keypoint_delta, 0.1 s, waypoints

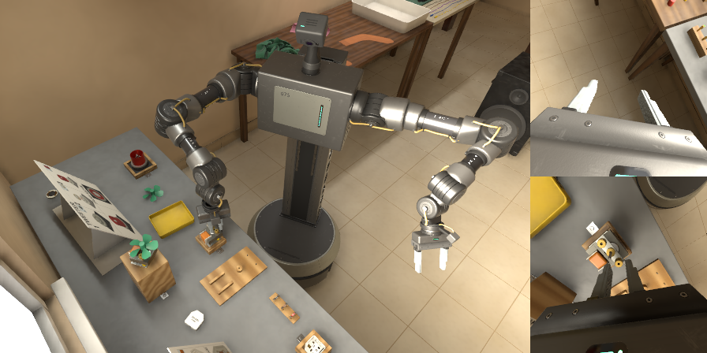R -167 1111 769, 0 100 0, 96 0 29, 24. L 551 1060 585, 8 82 -57, -99 0 -13, 73. Base. Camera 1216, 1 73 68, 100 -1 0

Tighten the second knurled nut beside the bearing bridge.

R500486501513500479487500519 L500500500 B500500500
